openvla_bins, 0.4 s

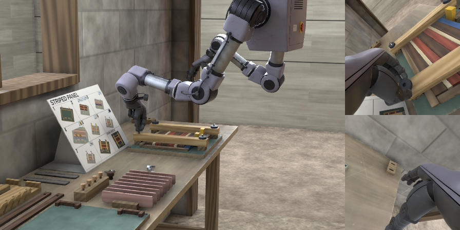R 133 -170 2624, -1 98 20, -88 -10 45, 96, tips 15 -12 123, 26 105 124, 5 106 125, -16 106 122, -40 102 103. L -141 51 2246, -1 98 20, -31 19 -93, 23, tips 16 -26 124, 22 -64 125, 5 -64 126, -12 -43 56, -28 -41 51. Base. Camera 597, 1 -98 -20

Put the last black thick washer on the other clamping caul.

128 128 128 128 128 128 255 128 128 128 128 128 128 128 128 128 128 128 128 128 128 128 128 138 130 128 128 128 22 128 128 128 128 128 128 128 128 128 128 128 128 128 128 128 128 128 128
